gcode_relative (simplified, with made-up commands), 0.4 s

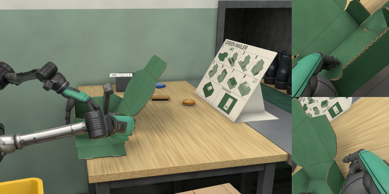R 510 -201 824, 2 97 -25, 95 -9 -28, 72, tips 15 -12 123, 15 106 124, 6 43 75, -10 41 66, -21 39 59. L 434 0 762, 8 -2 -100, -95 29 -8, 96, tips 16 8 123, 21 -106 124, 4 -106 125, -12 -106 122, -28 -105 102. Base. Camera 231 -1189 1211, 34 89 -29, 93 -36 0

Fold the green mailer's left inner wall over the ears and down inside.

T1 G91 G1 X-1.1 Y-1.0 Z0.7 A-0.3 B-0.3 C0.0 S71.8
T2 G91 G1 X0.0 Y0.0 Z0.0 A0.0 B0.0 C0.0 S95.6
